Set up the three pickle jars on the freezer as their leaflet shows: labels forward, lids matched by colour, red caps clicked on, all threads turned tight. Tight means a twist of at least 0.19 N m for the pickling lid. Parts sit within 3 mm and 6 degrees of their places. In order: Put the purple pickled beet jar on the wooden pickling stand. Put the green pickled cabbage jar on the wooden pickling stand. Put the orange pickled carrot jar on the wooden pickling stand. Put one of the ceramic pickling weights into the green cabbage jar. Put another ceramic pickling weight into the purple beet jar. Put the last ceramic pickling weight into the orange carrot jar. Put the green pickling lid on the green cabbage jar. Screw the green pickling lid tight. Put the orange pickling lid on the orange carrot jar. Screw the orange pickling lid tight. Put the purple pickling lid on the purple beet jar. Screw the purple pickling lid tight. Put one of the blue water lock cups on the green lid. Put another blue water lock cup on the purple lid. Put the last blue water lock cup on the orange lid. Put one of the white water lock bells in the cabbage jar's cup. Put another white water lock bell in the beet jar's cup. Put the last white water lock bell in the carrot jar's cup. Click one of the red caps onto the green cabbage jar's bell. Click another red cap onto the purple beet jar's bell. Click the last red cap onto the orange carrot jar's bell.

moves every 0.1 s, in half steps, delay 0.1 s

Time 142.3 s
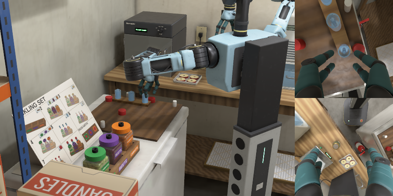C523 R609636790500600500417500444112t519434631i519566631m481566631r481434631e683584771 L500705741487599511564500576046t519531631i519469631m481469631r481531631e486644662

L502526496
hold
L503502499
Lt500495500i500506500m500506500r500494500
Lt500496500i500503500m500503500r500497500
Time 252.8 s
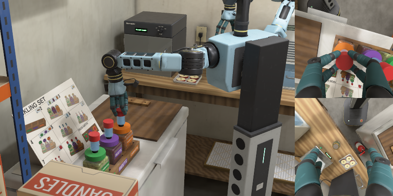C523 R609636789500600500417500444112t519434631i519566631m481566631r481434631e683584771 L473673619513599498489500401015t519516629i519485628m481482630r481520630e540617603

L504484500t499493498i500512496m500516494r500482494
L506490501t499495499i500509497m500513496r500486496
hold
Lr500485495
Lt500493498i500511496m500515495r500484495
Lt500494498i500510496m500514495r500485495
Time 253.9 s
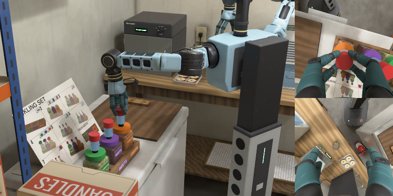C523 R609636789500600500417500444112t519434631i519566631m481566631r481434631e683584771 L473673619513599498489500401016t519516630i519485629m481482630r481520630e540617603

Lt499506501i500495501m500498500r500501500
Lt499512501i500488502m500490501r500508501
Lt500512501i500486502m500489501r500509501
Lt500508501i500488501m500490501r500508501
Lt500503500i500495500m500496500r500504500
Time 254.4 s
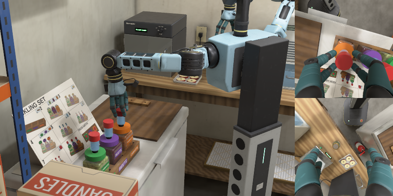C523 R609636789500600500417500444112t519434631i519566631m481566631r481434631e683584771 L473673619514599498489500401041t519529631i519472631m481472631r481528631e540617603

Li500499500m500499500r500501500
Lt500499500
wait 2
L502478501
L501458503
L498440519
L494434541t500506500i500494500m500494500r500506500
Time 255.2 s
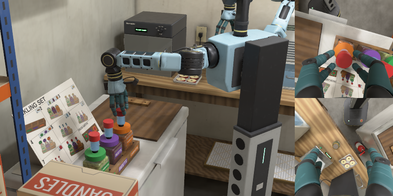C523 R609636789500600500417500444112t519434631i519566631m481566631r481434631e683584771 L473668620514599498489500401042t519529631i519471631m481471631r481529631e540615603

L497432582t500514500i500486500m500486500r500514500e468488512
L509436614t500513500
L534444628
L559454620
L570466592e507494499
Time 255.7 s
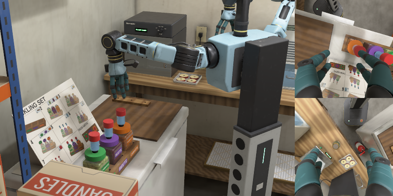C523 R608636789500600500417500444112t519434631i519566631m481566631r481434631e683584771 L475656639513599497489499401068t519542631i519458631m481458631r481542631e535612606

L566476561e513500495
L545488532
hold
hold
hold
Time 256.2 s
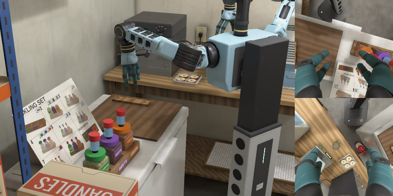C523 R609636789500600500417500444112t519434631i519566631m481566631r481434631e683583771 L484652649513599498489499401069t519543631i519457631m481457631r481543631e537612605

hold
hold
hold
L503498499
hold
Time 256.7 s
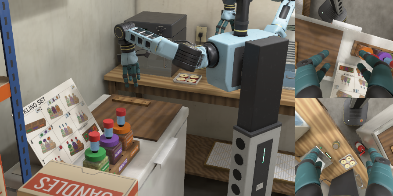C523 R609636789500600500417500444112t519434631i519566631m481566631r481434631e683583771 L484652650514599498489500401069t519543631i519457631m481457631r481543631e537612605

hold
hold
hold
hold
hold
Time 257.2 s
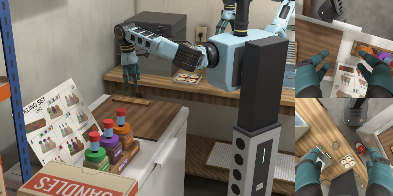C523 R609636789500600500417500444112t519434631i519566631m481566631r481434631e683583771 L484652649514599498489500401069t519543631i519457631m481457631r481543631e537612605

done
